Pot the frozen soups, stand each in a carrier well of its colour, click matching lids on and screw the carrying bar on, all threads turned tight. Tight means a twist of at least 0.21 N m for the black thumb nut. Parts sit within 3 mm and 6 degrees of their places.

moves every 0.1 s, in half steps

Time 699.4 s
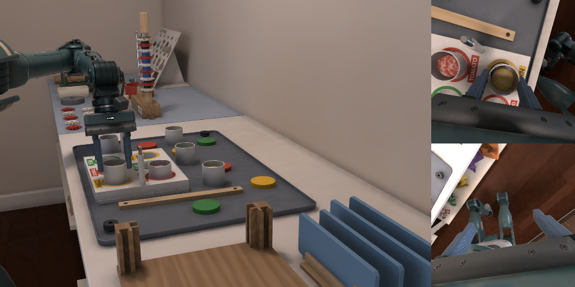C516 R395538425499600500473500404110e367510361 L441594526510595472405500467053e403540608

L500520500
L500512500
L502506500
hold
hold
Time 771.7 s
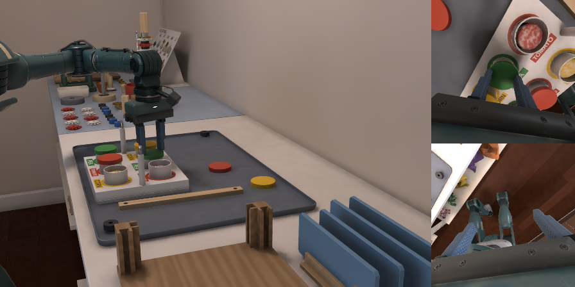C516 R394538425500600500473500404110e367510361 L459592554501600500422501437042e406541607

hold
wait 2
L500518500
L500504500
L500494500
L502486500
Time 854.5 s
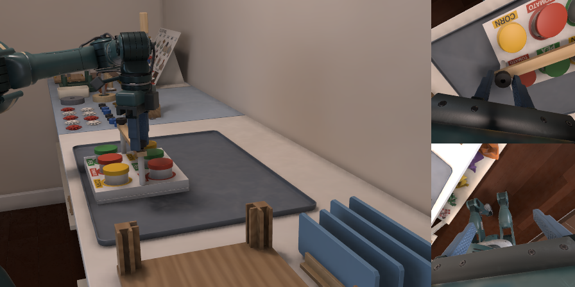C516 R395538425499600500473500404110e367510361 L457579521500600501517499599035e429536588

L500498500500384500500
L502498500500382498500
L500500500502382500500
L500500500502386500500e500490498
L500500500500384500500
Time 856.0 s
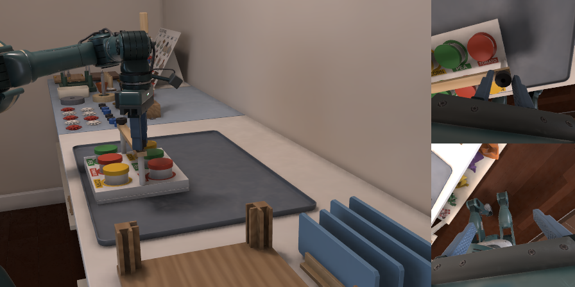C516 R395538425499600500473500404110e367510361 L457578521500600501500501400035e429532589

L500500500500384500500e500496498
L500500500500384498500
L500500500500382498500
L500500500500382500500e498492502
L500500500500384500500
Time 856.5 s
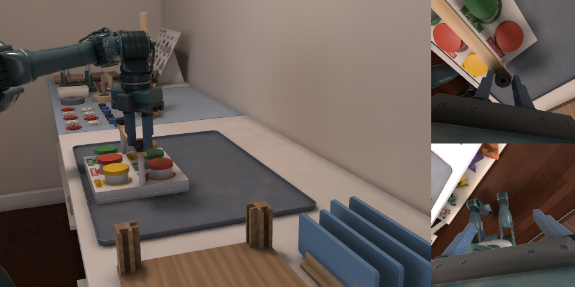C516 R395538425499600500473499404110e367510361 L457578521500600501589500455035e429531589

L500500500500392500483
L500500500500432500500
hold
hold
L502500500500508500500
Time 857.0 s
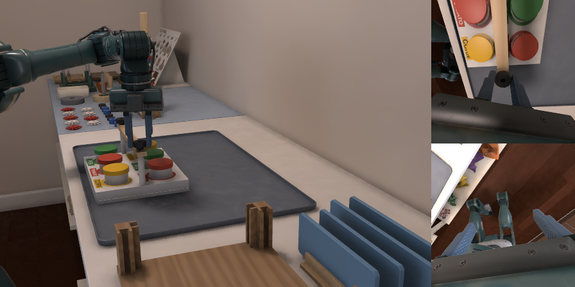C516 R395538425499600500473500404110e367510361 L457578521500600501600500505029e429531589

L500500500500548500500
L500500500500594500500e500498500
L500500500500614500500
L500500500500616500500
L500500500500616502500
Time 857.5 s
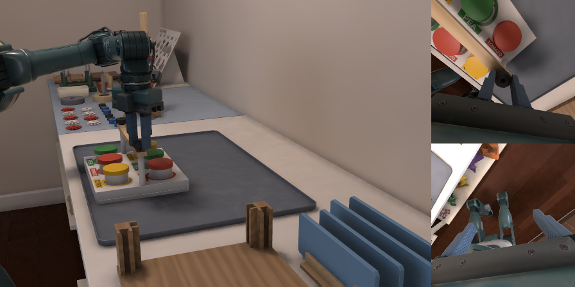C516 R395538425499600500473499404110e367510361 L457578521500600501573500432029e429532589

L500500500500616502500e500502502
L500500500500618500500
L500500500500618500500
L500500500500618502500
L500500502500616502500e500502500
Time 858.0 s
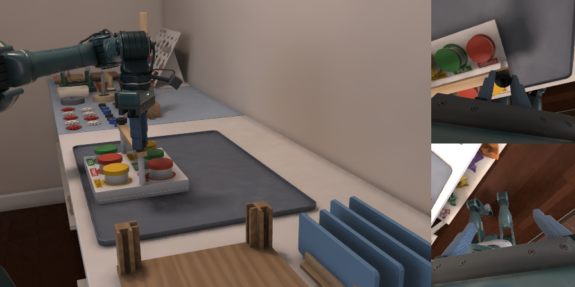C516 R395538425499600500473500404110e367510361 L457578521500600501471501404029e429533588

L500500502500616502500
L500500502500616502500
L500500502500618502500e500502500
L500500502500616502500
L500500502500616502500
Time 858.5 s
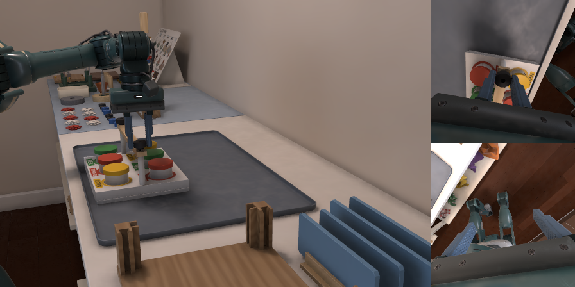C516 R395538425499600500473500404110e367510361 L457578521501600501402501482029e429534588

L502500502500616502500e500500500
L502500502500616502500
L502500502500616502500
L502500500500616500500e500500500
L502500500500618500500
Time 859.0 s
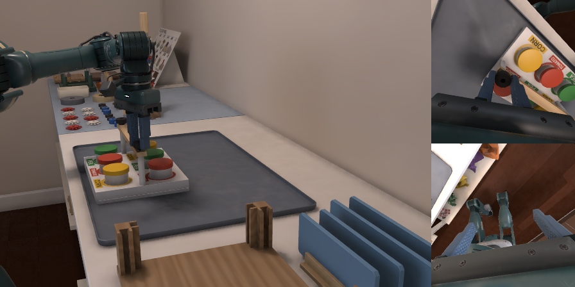C516 R395538425499600500473500404110e367510361 L457579521500600500439500579029e429534589

L502500500500618500500
L502500500500616500500
L502500500500616500500e500498500
L502500500500618500500
L502500500500616500500
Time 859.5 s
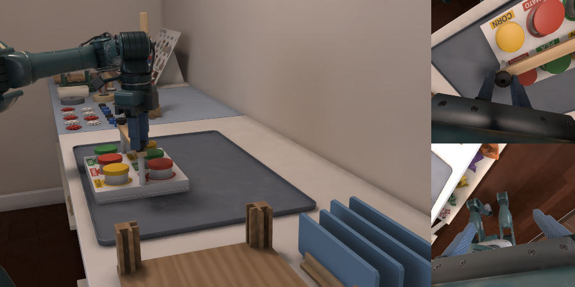C516 R395538425499600500473500404110e367510361 L457579521500600501544499590029e429535588

L500500500500608500500
L500500500500568500500
hold
hold
hold
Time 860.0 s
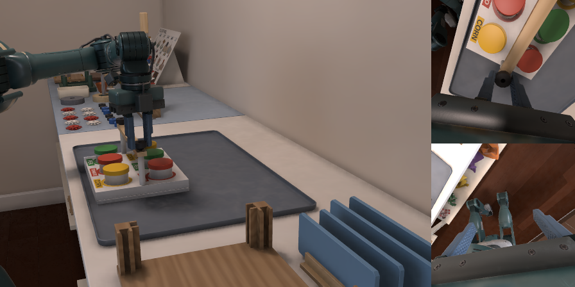C516 R395538425499600500473500404110e367510361 L457579521501600501583499556029e430536588

L500500500500500500510
L500500500500500500507
hold
hold
L500500500500474500500
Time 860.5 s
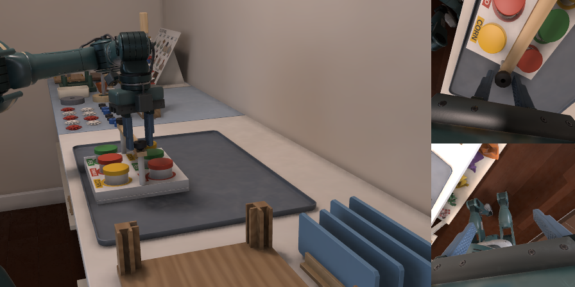C516 R395538425499600500473500404110e367510361 L457579521501600501582499558036e430536588

L500500500500428500500e500494498
L500500500500394500500
L500500500500384500500
L500502500500382500500e500496498
L502500500500382500500
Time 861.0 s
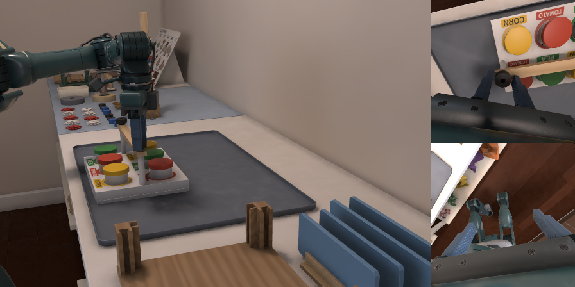C516 R395538425499600500473499404110e367510361 L457579521500600501496499600036e429535588

L500498500500382500500
L500500500502382500500e500494500
L500500500502384500500
L500498500500384498500
L500500500500384500500
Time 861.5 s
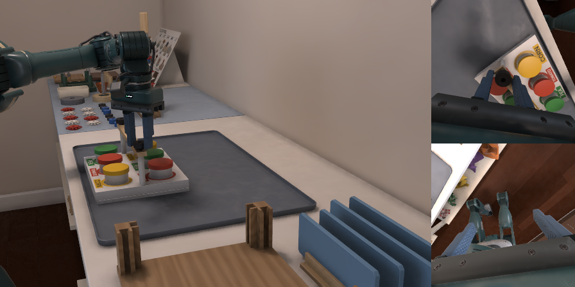C516 R395538425499600500473500404110e367510361 L457578521501600501409500542036e429534588

L500502500500384500500e500494498
L500500500502382500500
L500498500500382500500
L500500500500384500500
L500500500500382500500e498492502
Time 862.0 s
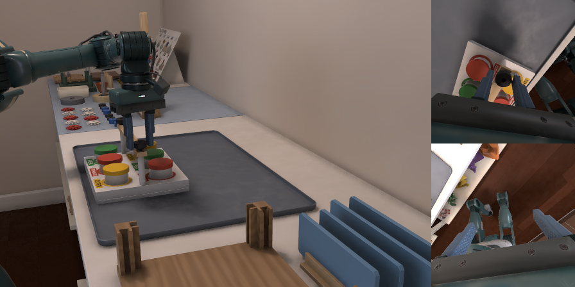C516 R395538425499600500473499404110e367510361 L457579521500600501422500437036e429534589

L500500500500384498500
L500500500500384498500
L500500500500382500500
L500500500500382500500e500494498
L500500500500384500500
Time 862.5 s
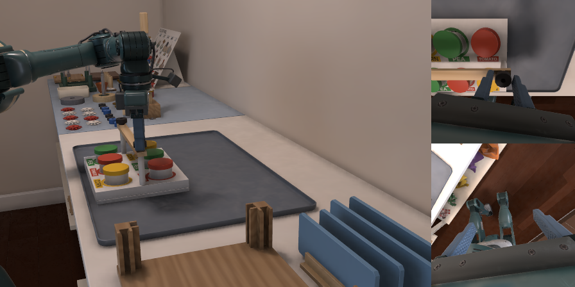C516 R395538425499600500473500404110e367510361 L457579521500600501521501402036e429532589

L500500500500384500500
L500500502500382500500e498494502
L500500500500382500500
L500500500500384500500
L500500500500384500500
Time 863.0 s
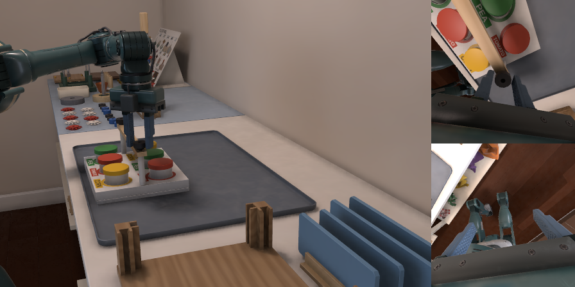C516 R395538425499600500473500404110e367510361 L457579521500600501597500475036e429531589

L500500500500410498483
L500500500500458498500
L500500500500488500500
hold
hold
hold
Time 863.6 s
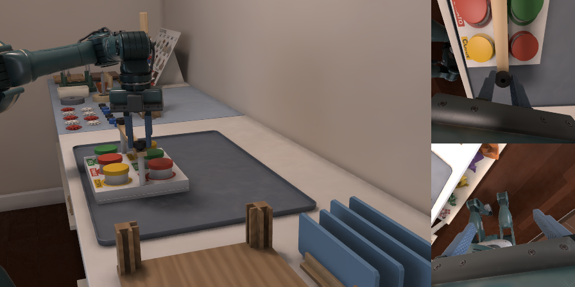C516 R395538425499600500473500404110e367510361 L457579521500600501600500506028e429532589

L500500500500528500500e501492496
L500500500500574500500
L500500500500606502500
L500500500500614502500
L500500500500618500500e500500500
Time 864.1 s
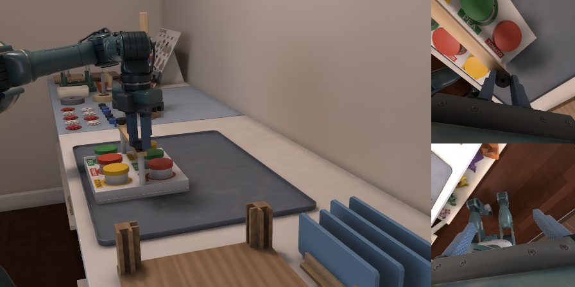C516 R395538425499600500473500404110e367510361 L457579521500600500573500432027e429532589

L500500500500616500500
L500500500500616500500
L500500502500618500500
L500500502500616502500e500500500
L500500502502616502500
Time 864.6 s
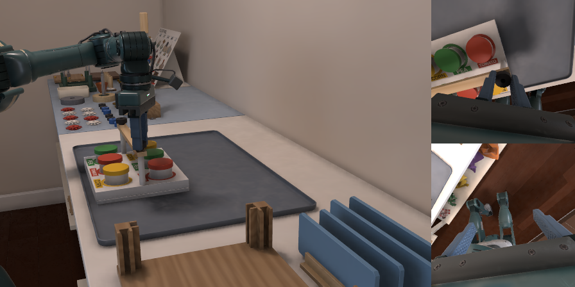C516 R395538425499600500473500404110e367510361 L457579521500600501472501404027e429532589

L500500502500616500500
L500500502500616500500
L500500502500616500500e500500498
L500500502500618500500
L500500502500618500500
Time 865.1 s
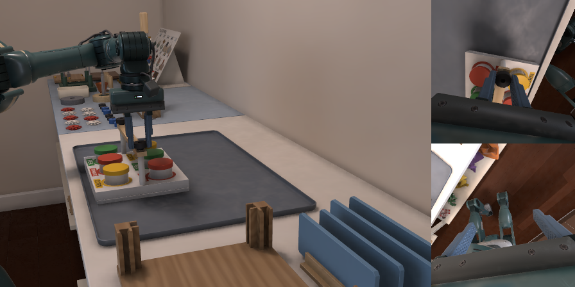C516 R395538425499600500473500404110e367510361 L457579521501600500402501482027e429533589

L500500502500618500500
L502500502502616500500e500498502
L502500502502616500500
L502500502500616500500
L502500502500618500500
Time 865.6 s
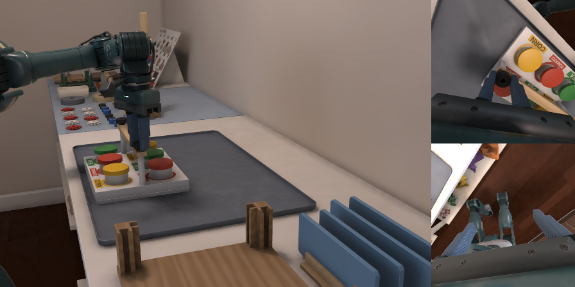C516 R395538425499600500473500404110e367510361 L457579521500600501440500580027e429535588

L502500502500616500500e500498498
L502500502500618500500
L502500500500616500500
L502500500500616500500
L502500500500616500500
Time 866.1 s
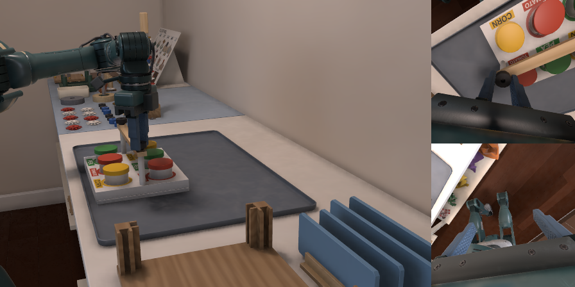C516 R395538425499600500473500404110e367510361 L457579521500600501545499590027e430536588

L502500500500616500500e500496498
L502500500500590502500
L500500500498544502500
hold
L500500500500500500500
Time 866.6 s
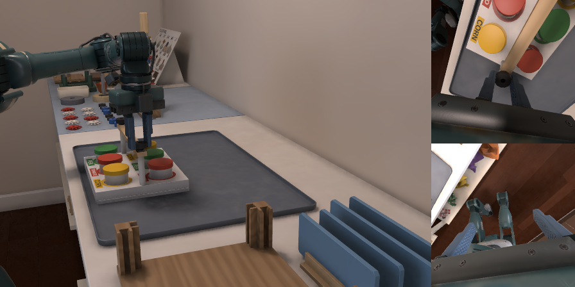C516 R395538425499600500473500404110e367510361 L457579521500600501583499556027e429535589

hold
hold
L500500500500500500510
L500500500500500500509
hold
hold
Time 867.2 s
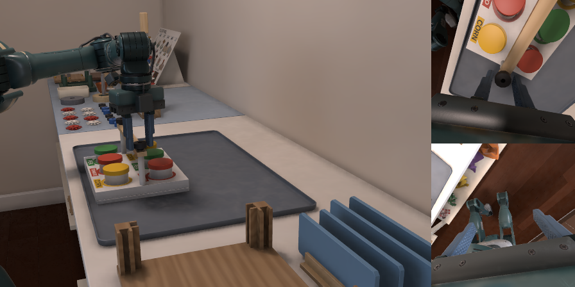C516 R395538425499600500473500404110e367510361 L457579521500600501583499556036e429535588

L500500500500474500500
L500500500500428500500
L500500500500394500500
L500500500500384500500
L500502500502382500500e500494500
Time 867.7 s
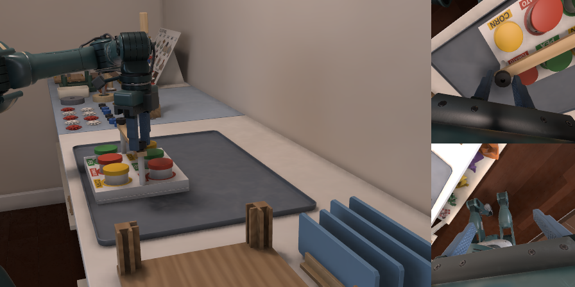C516 R395538425499600500473500404110e367510361 L457579521500600500529500596036e429536589

L500502500502384500500
L502500500500384498500
L502500500500382498500
L500498500500384500500e500494498
L500498500500384500500
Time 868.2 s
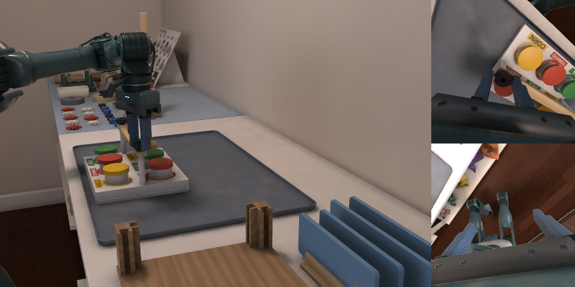C516 R395538425499600500473499404110e367510361 L457579521500600501427500568036e429535589

L500500500502384500500
L500502500502384500500e500494500
L500500500500384500500
L500498500500384500500
L500500500500382500500
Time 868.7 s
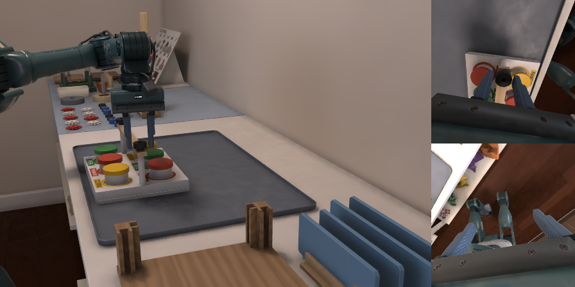C516 R395538425499600500473500404110e367510361 L457579521500600501406500466036e429534589

L500502500500382500500e498492502
L500500500500384498500
L500498500500384498500
L500500500500384500500
L500500500500382500500
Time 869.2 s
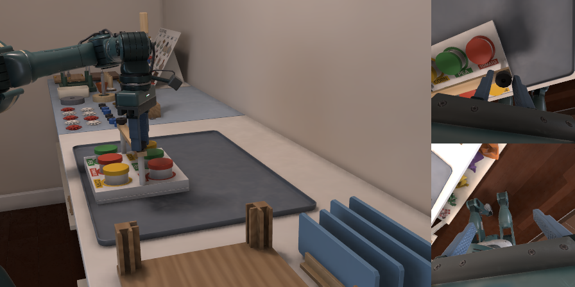C516 R395538425499600500473500404110e367510361 L457579521500600501488501401036e429533589

L500500500500382500500e500494498
L500500500500386500500
L500500500500384500500
L500500500500384500500e498492502
L500500500500382500500
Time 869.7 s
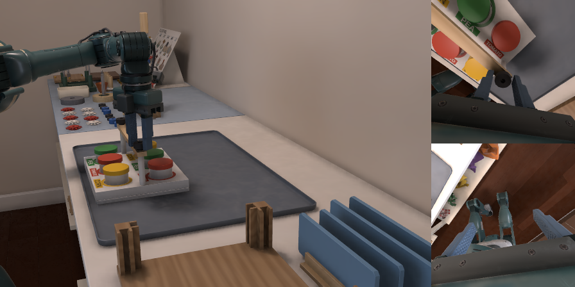C516 R395538425499600500473499404110e367510361 L457579521500600501584500445036e429532589

L500500500500384498500
L500500500500410500483
L500500500500456500500
hold
hold
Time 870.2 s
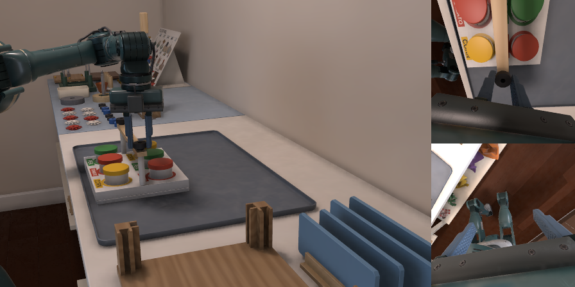C516 R395538425499600500473500404110e367510361 L457579521500600501600500505028e429531589

hold
hold
L500500500500526500500
L500500500500574500500
L500500500500606500500e500498500
L500500500500616500500
